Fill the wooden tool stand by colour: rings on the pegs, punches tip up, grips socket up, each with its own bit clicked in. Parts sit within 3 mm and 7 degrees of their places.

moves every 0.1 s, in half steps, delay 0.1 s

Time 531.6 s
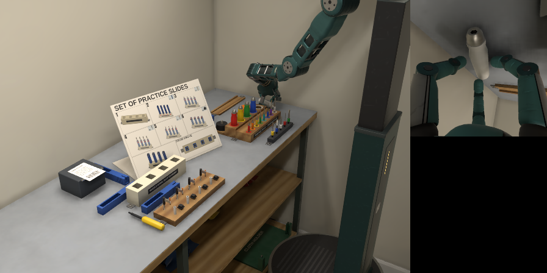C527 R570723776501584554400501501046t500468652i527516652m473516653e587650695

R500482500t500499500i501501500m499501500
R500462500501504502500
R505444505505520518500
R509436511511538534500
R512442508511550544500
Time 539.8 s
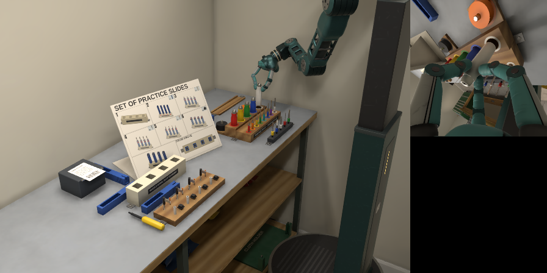C527 R559695746465584459593527476018t500478652i508505646m482510653e607652701

Rm510491494
Rt500506498i505503503m506494497
R500502500500500500500m506494497
R500506500498500499500m506494497
R500510500m506494496
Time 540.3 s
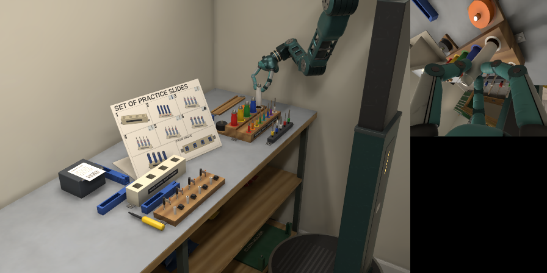C527 R559695746464584458593527475022t500477653i512507649m482511653e607652701

R502512501m506494496
R502512501m506494497
R500512500m506494497
R500512500t500507497m506494497
R500512500i499499499m507493496
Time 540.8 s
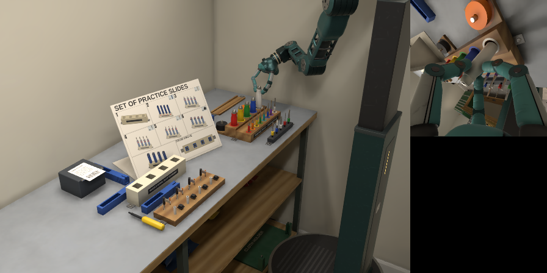C527 R559698746464583457593527475023t500477653i514508650m481511652e607652701

R500498500t500509496i497498498m509492495
Rm510492495
R500500500m509492496
Rm509492496
Rm509492496
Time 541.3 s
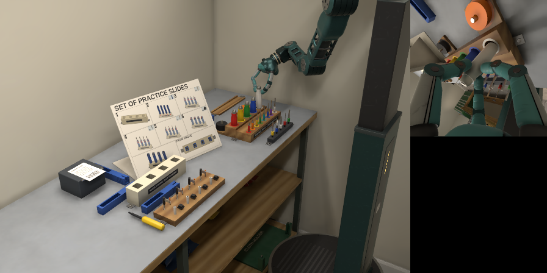C527 R559698746465583457593527475021t500478652i511506648m482511652e607652701

Rm509491495
R500496500t500507498i503502502m506494497
R500486500m506494497
R500478500m506493497
R500484500m506493497
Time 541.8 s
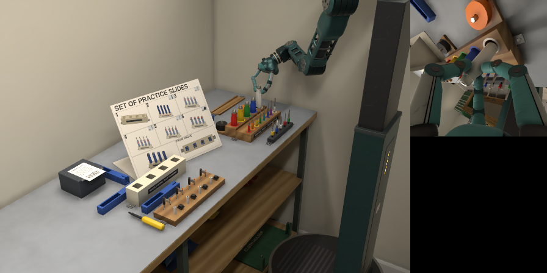C527 R559697746465583457593527475022t500478653i513507649m481511652e607652701

Rm507493497
Rt500508497i498499499m509492496
Rt500509496i496498498m510491495
R500500500499502502500t500511495i494496497m513489493
R500504500498508508500t500513494i494496496m514489491
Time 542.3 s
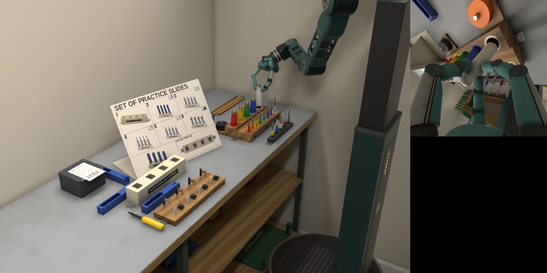C527 R559695746465583457593527475022t500478653i513507649m481511653e607652701

R502508499497512510500t500513494i495497497m516488491
R502510499m515488491
R502510501i498499499m515488492
R500512500m515488491
R500514500m515488491
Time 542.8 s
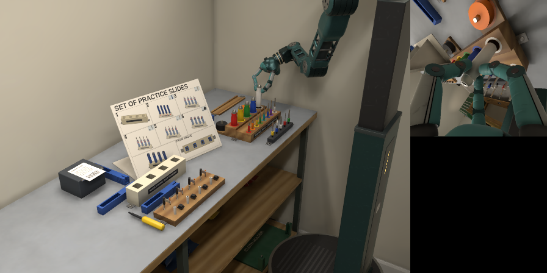C527 R560697746458581459590531469018t500478652i508505647m482511652e609653699

R498512499m515488491
R500512500m515488491
R500512500m515488491
R500512500m515488491
R498510499m515488491
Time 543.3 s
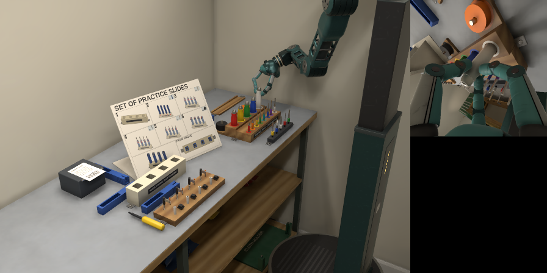C527 R560700746459581458590531470018t500478652i508505647m482511652e609653699

R498512499m515488491
R500512500m515488491
R500512500499500502500m515487491
R500510500m515487491
R500510500i500500501m513488492
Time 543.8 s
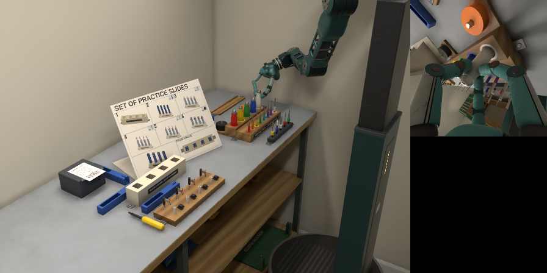C527 R559703746459581459590531470018t500478652i508505647m482511652e608652700

R501512498t500510496i503502502m510490494
R500512500m510490494
R500512500t500508496m509491495
R500512500t500507497i503502501m507493496
R501510498m507493496
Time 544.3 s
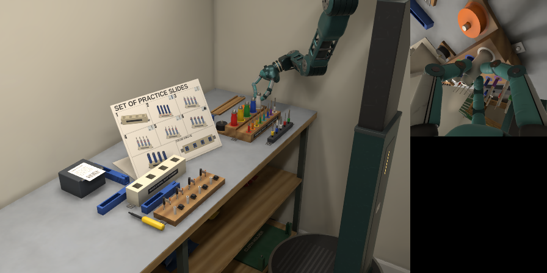C527 R559707746458581458590531469020t500478652i511506648m481511652e608652701

R500504500i502501501m507493496
Rm507493497
Rm507493496
Rm507493496
Rt500503499m503497498
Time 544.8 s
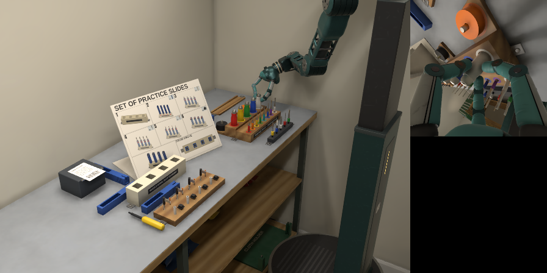C527 R559708746458581458590531469023t500478652i513508649m481511653e608652701

Rt500499500m500500501
Ri501501500m499500500
Rt500498500i502501500m499501500
Rt500498500i503502500m499501499
Rt500497499i503502500m497502499
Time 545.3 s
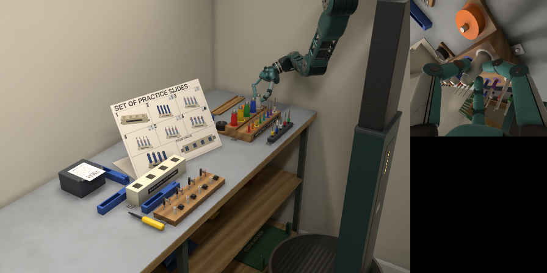C527 R559708746458581458590531469027t500476653i515508649m479512653e608652701

Rt500497500i503502501m497502500
Ri503502501m497502500
Ri505503502
Ri505503502
Ri504503502
